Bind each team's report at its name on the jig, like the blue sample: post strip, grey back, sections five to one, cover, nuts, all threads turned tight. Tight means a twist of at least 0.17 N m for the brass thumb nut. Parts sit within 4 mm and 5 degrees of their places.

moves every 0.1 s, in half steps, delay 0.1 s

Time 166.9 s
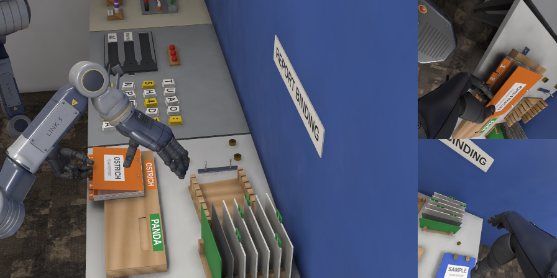C535 R473705514500600500599500489096t515488623i521606624m504606625r487607622l472604602e402696469 L409799633597508479506400493013t515466624i524439625m506438625r490460566l479461559e335711682

L459498493m500502500
L472480493501498497500m500501500
L490462494
L497454499
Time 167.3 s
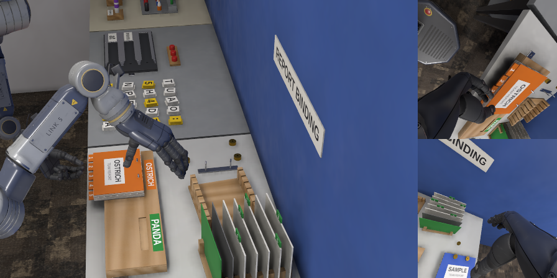C535 R473705514500600500599500489096t515488623i521606624m504606625r487607622l472604602e402696469 L401797631598507479506400493012t515466624i524440625m506440625r490460566l479461559e333709682

L499458503498502501500
L499474503
hold
hold
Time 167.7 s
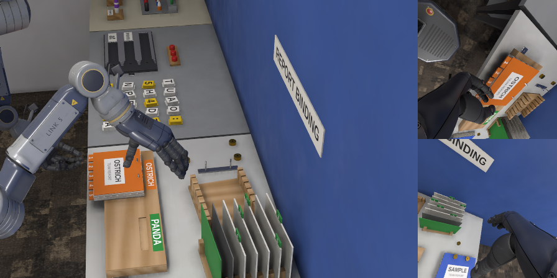C535 R473705514500600500599500489096t515488623i521606624m504606625r487607622l472604602e402696469 L401789631597507479506400493012t515466624i524440625m506440625r490460566l479461559e331703685

hold
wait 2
L498502501
hold
hold
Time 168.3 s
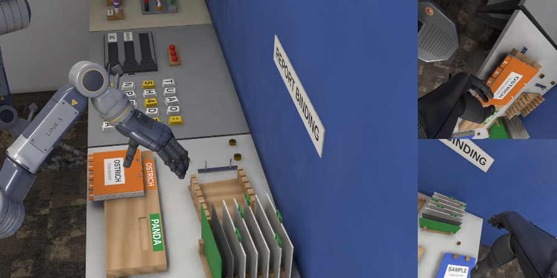C535 R473705514500600500599500489096t515488623i521606624m504606625r487607622l472604602e402696469 L401789631597507479506400493012t515466624i524440625m506440625r490460566l479461559e331703685

hold
Lt500501501i500498501m500501500
Lt499511502i499487503m499507494
Lt499527503i497471503m499518476
Lt500539499i494462499m499515460
Lt501536496i495468495m501508459
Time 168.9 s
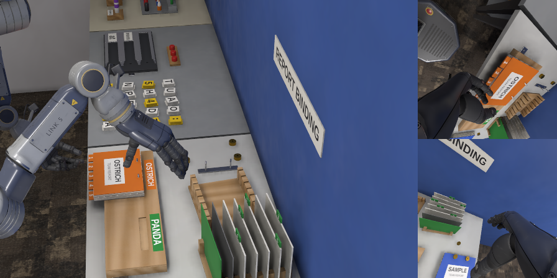C535 R473705514500600500599500489096t515488623i521606624m504606625r487607622l472604602e402696469 L401789631597507479506400493024t514477627i523426629m505448617r490460566l479461559e331703685

Li494482495m501501475
Lm501500490
Lm500500495
Lm500499497
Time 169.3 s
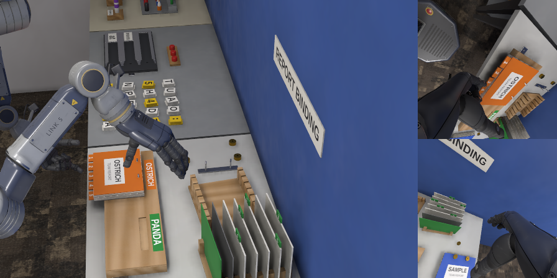C535 R473705514500600500599500489096t515488623i521606624m504606625r487607622l472604602e402696469 L401789631597507479506400493069t515511623i516398625m506457577r490460566l479461559e331703685

hold
hold
R498504501 L497506499
R498514501e500516500 L497516499e500516500
R497526499e502528499 L498524501e501526502
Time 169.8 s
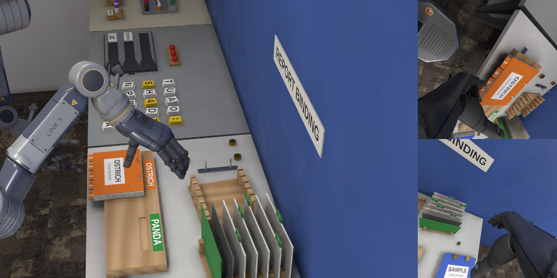C535 R473705514500600500599500489096t515488623i521606624m504606625r487607622l472604602e402697469 L401790631597507479506400493071t515512623i516397625m506456574r490460566l479461559e331704684

R496534500e502536499 L498534501e499536503
R498540501e500542500 L498542501e500542500
R498548501e498548501 L497550499e503548496
R497550499e496548502 L497550499e503548496
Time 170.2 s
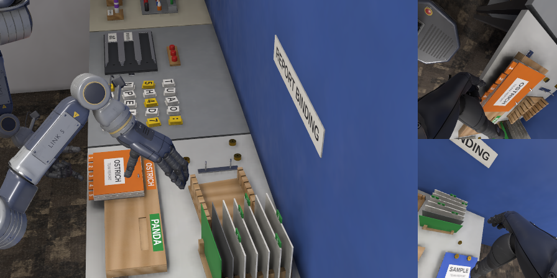C535 R473713514500600500599500489096t515488623i521606624m504606625r487607622l472604602e402704469 L401798631597507479506400493071t515512623i516397625m506456574r490460566l479461559e331711685

R496546500e497544499 L498546501e502544499
R496540502e500542500 L498540501e500542500
R498538501e503542501 L498540501501500502500e500542500
R498540501e500542500 L498542501e500542500
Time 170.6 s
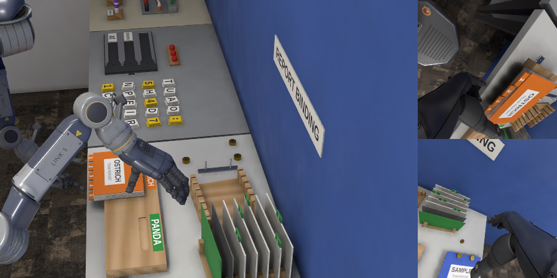C535 R473723514500600500599500489096t515488623i521606624m504606625r487607622l472604602e401714469 L401808631597507479506400493071t515512623i516397625m506456574r490460566l479461559e332721684

R497538499e500540500 L500538500e500540500
R497540499e500540500 L499540498e500542500
R497542499e500542500 L497542499e500544500
R498542501e500542500 L498542501e500544500
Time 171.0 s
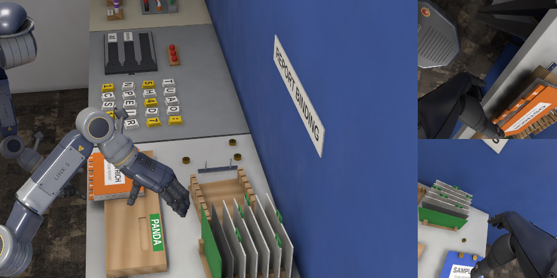C535 R473733514500600500599500489096t515488623i521606624m504606625r487607622l472604602e401724469 L401817631597508479506400493071t515512623i516397625m506456574r490460566l479461559e332730684

R498540501e500542500 L498542501e500542500
R498538501e501540502 L498540501e500540500
R498538501e500540500 L498538501e500540500
R497540499e500542500 L498540501e500542500
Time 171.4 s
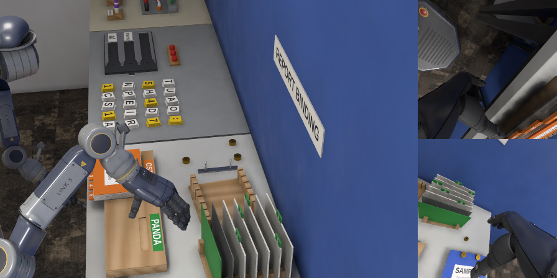C535 R473742514500600500599500489096t515488623i521606624m504606625r487607622l472604602e401733469 L401827631597508479506400493071t515512623i516396624m506456574r490460566l479461559e332740684

R497542499e500542500 L497542499e500544500
R497540499e500542500 L497540499e500542500
R496538502e500540500 L498540501e499542498
R496538502e500540500 L498540501e499540498
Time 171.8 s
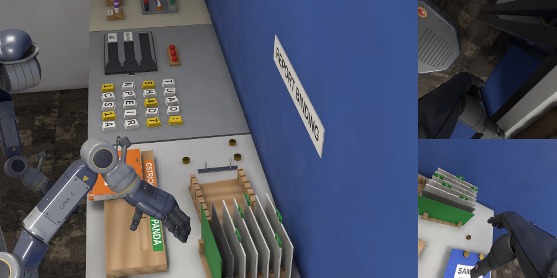C535 R473751514500600500599500489096t515488623i521606624m504606625r487607622l472604602e401742469 L401836631597508479506400493071t515512623i516396624m506456574r490460566l479461559e332749684

R498538501e500538500 L498538501e500540500
R498532501e504534500 L500532500e498536501
R497520499e504526500 L500522500e496526502
R497510499e503514501 L498510501e498514501
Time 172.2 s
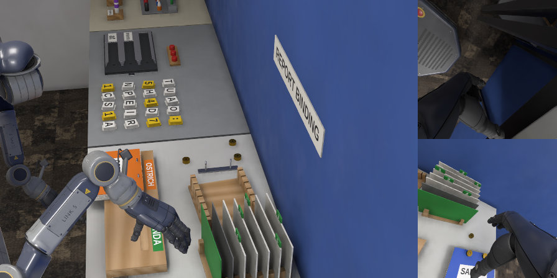C535 R473759514500600500599500489096t515488623i521606624m504606625r487607622l472604602e401750469 L401844631597508479506400493071t515512623i516396624m506456574r490460566l479461559e332757684

hold
hold
hold
R498500501
hold
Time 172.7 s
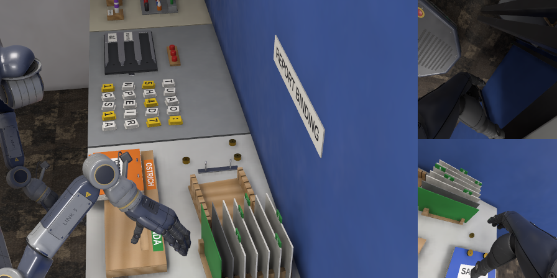C535 R473760514500600500599500489096t515488623i521606624m504606625r487607622l472604602e402752469 L401845631597508479506400493071t515512623i516396624m506456574r490460566l479461559e331759685

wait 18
L491482500489502496500t500489502i500505501
L485464501479504494500t500484501i500512501
L484452499472504493500t500483498i500512501e550464547
L487446495467502492500t500488493e605478560
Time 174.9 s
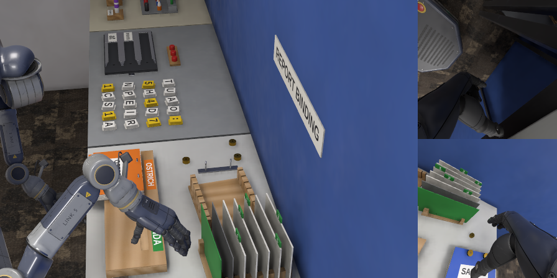C535 R473761514500600500599500489096t515488623i521606624m504606625r487607622l472604602e402752469 L400841631597504477505400500060t515504624i516402626m506456574r490460566l479461559e334755688

L486440494463500492500t500488485i499508490e651494558
L488430490455496491500t500490485i499510486e645502536
L493420486448492490500t501489489i501510483e612504515
L498418479446486489500t501489495i501509489e590518498
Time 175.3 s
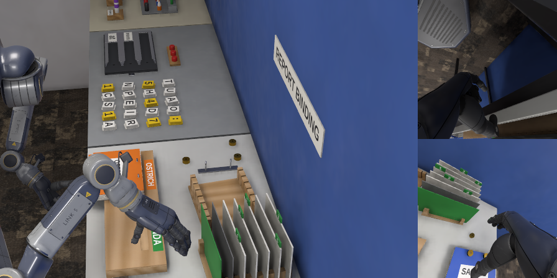C535 R473761514500600500599500489096t515488623i521606624m504606625r487607622l472604602e402752469 L397827630597492478499404529035t516487612i515417618m506456574r490460566l479461559e361752699

L504420476446482489500t501492498i502510495e579530488
L512424474446478490500i500503499e548530485
L519428475447476492500t500499500i501505500e513522489
L526432476448472494500t500501500e491522491
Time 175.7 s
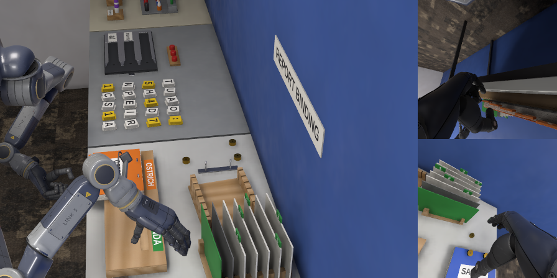C535 R473760514500600500599500489096t515488623i521606624m504606625r487607622l472604602e402752469 L399810626598480495488424564019t517476606i517428608m506456574r490460566l479461559e377756698

L532436478449470496500t500501500
L536440478452468497500t500501500
L541446480453468499500t500497499i500503499m500500499r500500499
L548450484453466500500t500499500i499500500m500501500r500501500
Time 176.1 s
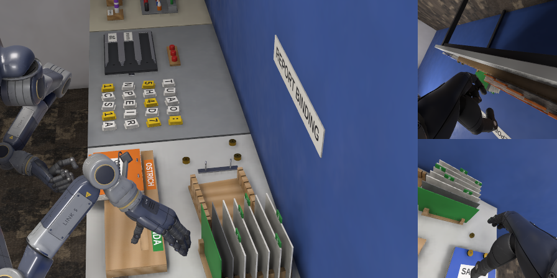C535 R473761514500600500599500489096t515488623i521606624m504606625r487607622l472604602e402752469 L406796622595482525469453583019t517477606i517430608m506456574r490460566l479461559e374761696

L551454486453462500500m500501500r500501500
L555460489456462501500i500499500m500500501r500500501e448554461
L559464493459462502500
L562468499459460502500m500499500r500499500
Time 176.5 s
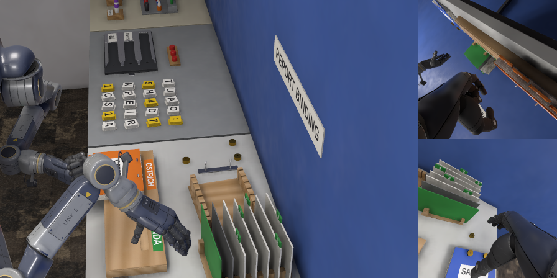C535 R473761514500600500599500489096t515488623i521606624m504606625r487607622l472604602e402752469 L417786620584497555446482582017t517476606i517431608m506457574r490460566l479461559e365772689

L564472500459458502500
L568476503459458502500
L572480505462458503500
L573486509463456502500
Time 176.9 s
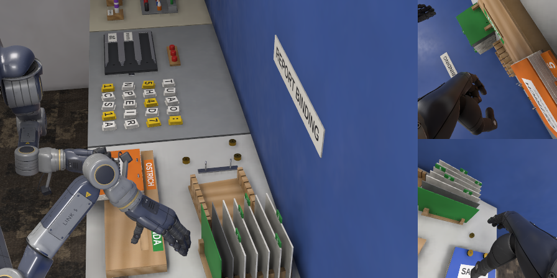C535 R473761514500600500599500489096t515488623i521606624m504606625r487607622l472604602e402752469 L431781621562520576422504562017t517476606i517431607m506456574r490460566l479460559e357788670

L575490512463456502500
L575494517465456501500
L577498520465456501500
L578504524467454501500
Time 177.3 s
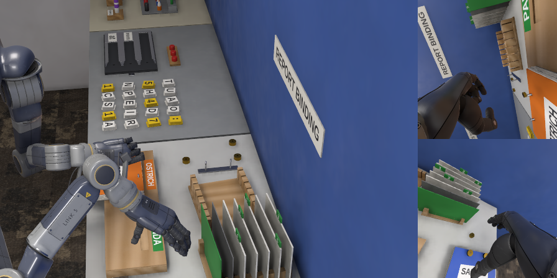C535 R473761513500600500599500489096t515488623i521606624m504606625r487607622l472604602e402752469 L446779624533543584406516529017t517476606i517431607m506456574r490460566l479460559e363801640

L578506527469452500500e578492382
L578510529469454500500e582480394
L577514529470454499500
L577518534471452496500
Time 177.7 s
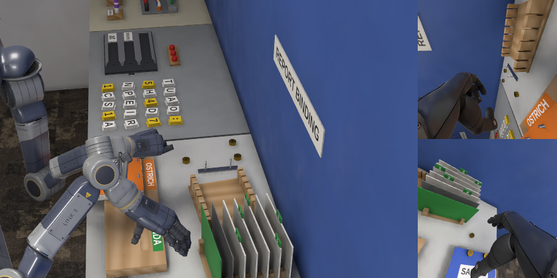C535 R473761513500600500599500489096t515488623i521606624m504606625r487607622l472604602e402752469 L463781630503564577402518490017t517476606i517431607m506456574r490460566l479460559e380800614

L575520535472452493500
L574522537474452493500
L570526539476450492500
L568528540475450490500
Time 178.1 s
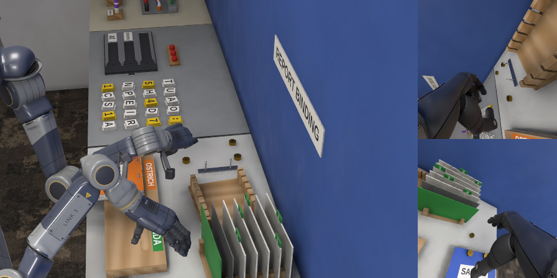C535 R473761513500600500599500489096t515488623i521606624m504606625r487607622l472604602e402752469 L478786637480579558414515451017t517476606i517431607m506456574r490460566l479460559e400790601

L566530539476450487500
L562532541479450484500
L558532541480450481500
L552532539481450480500
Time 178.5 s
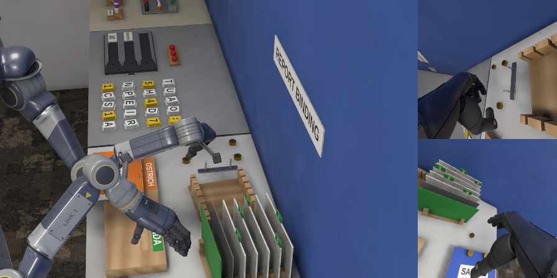C535 R473761513500600500599500489096t515488623i521606624m504606625r487607622l472604602e402752469 L493793644470590533441509420018t517476606i517431607m506456574r490460566l479460559e419777600

L546534535484450477500
L540534532487450473500
L534532528488450470500
L522530523490450469500
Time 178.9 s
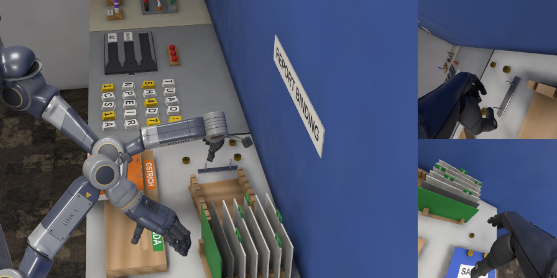C535 R473761514500600500599500489096t515488623i521606624m504606625r487607622l472604602e402752468 L504801651477597510477505403018t517476606i517431607m506456574r490460566l479460559e432765608

L512528516492454470500
L504520509497466475500
L500512504500478482500
L498506501500488491500
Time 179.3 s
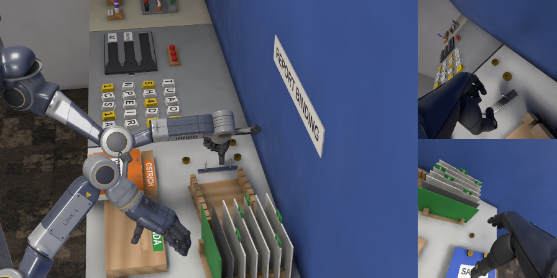C535 R473761514500600500599500489096t515488623i521606624m504606625r487607622l472604602e402752468 L509807654496600500510501401018t517476606i517431607m506456574r490460566l479460559e435761612

hold
hold
hold
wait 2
L496496502
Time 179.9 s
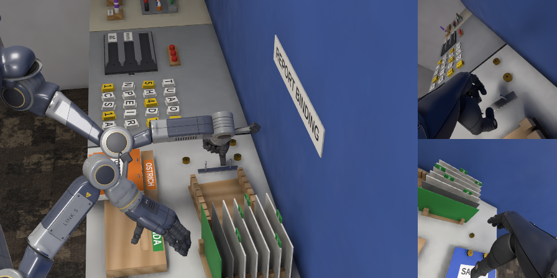C535 R473761514500600500599500489096t515488623i521606624m504606625r487607622l472604602e402752469 L509808654500600500516500401018t517476606i517431607m506456574r490460566l479460559e435762613

hold
hold
L496518500
L496536502
